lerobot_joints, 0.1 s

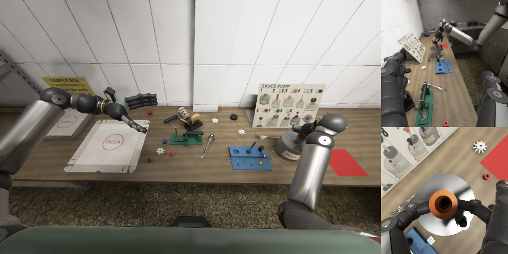R joints 15 16 29 103 10 -91 91, 547 -598 1021, 41 -37 -83, -66 -75 1, 33, tips 0 -28 129, 23 88 140, 0 23 131, -23 85 143. L joints 38 59 -26 101 -64 51 124, 493 170 1218, -7 -99 -14, -98 9 -15, 126, tips 0 76 145, 23 -74 147, 0 -74 147, -23 -74 147. Torso joints 836. Base. Camera 132 1 1559, 65 1 -76, 1 -100 0
{"right_j1.pos": 14.7, "right_j2.pos": 16.4, "right_j3.pos": 29.1, "right_j4.pos": 103.4, "right_j5.pos": 9.7, "right_j6.pos": -91.0, "right_j7.pos": 90.7, "right_grip.pos": 26, "right_thumb_x.pos": 0.0, "right_thumb_y.pos": -27.6, "right_thumb_z.pos": 128.9, "right_index_x.pos": 23.0, "right_index_y.pos": 88.1, "right_index_z.pos": 140.4, "right_middle_x.pos": 0.0, "right_middle_y.pos": 23.3, "right_middle_z.pos": 130.6, "right_ring_x.pos": -23.0, "right_ring_y.pos": 84.6, "right_ring_z.pos": 142.6, "left_j1.pos": 38.3, "left_j2.pos": 59.3, "left_j3.pos": -26.0, "left_j4.pos": 100.8, "left_j5.pos": -64.3, "left_j6.pos": 51.1, "left_j7.pos": 124.2, "left_grip.pos": 100, "left_thumb_x.pos": 0.0, "left_thumb_y.pos": 75.8, "left_thumb_z.pos": 144.9, "left_index_x.pos": 23.0, "left_index_y.pos": -74.1, "left_index_z.pos": 146.5, "left_middle_x.pos": 0.0, "left_middle_y.pos": -74.1, "left_middle_z.pos": 146.5, "left_ring_x.pos": -23.0, "left_ring_y.pos": -74.1, "left_ring_z.pos": 146.5, "t1.pos": 836.0, "forward.pos": 0.0, "left.pos": 0.0, "turn_left.pos": 0.0}

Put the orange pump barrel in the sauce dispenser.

{"right_j1.pos": 14.9, "right_j2.pos": 17.2, "right_j3.pos": 28.4, "right_j4.pos": 105.3, "right_j5.pos": 10.1, "right_j6.pos": -93.5, "right_j7.pos": 91.1, "right_grip.pos": 42, "right_thumb_x.pos": 0.0, "right_thumb_y.pos": -37.6, "right_thumb_z.pos": 133.9, "right_index_x.pos": 23.0, "right_index_y.pos": 98.1, "right_index_z.pos": 133.4, "right_middle_x.pos": 0.0, "right_middle_y.pos": 34.3, "right_middle_z.pos": 133.6, "right_ring_x.pos": -23.0, "right_ring_y.pos": 95.1, "right_ring_z.pos": 136.0, "left_j1.pos": 38.2, "left_j2.pos": 59.3, "left_j3.pos": -25.9, "left_j4.pos": 100.8, "left_j5.pos": -64.3, "left_j6.pos": 51.1, "left_j7.pos": 124.2, "left_grip.pos": 100, "left_thumb_x.pos": 0.0, "left_thumb_y.pos": 75.8, "left_thumb_z.pos": 144.9, "left_index_x.pos": 23.0, "left_index_y.pos": -74.1, "left_index_z.pos": 146.5, "left_middle_x.pos": 0.0, "left_middle_y.pos": -74.1, "left_middle_z.pos": 146.5, "left_ring_x.pos": -23.0, "left_ring_y.pos": -74.1, "left_ring_z.pos": 146.5, "t1.pos": 836.0, "forward.pos": 0.0, "left.pos": 0.0, "turn_left.pos": 0.0}
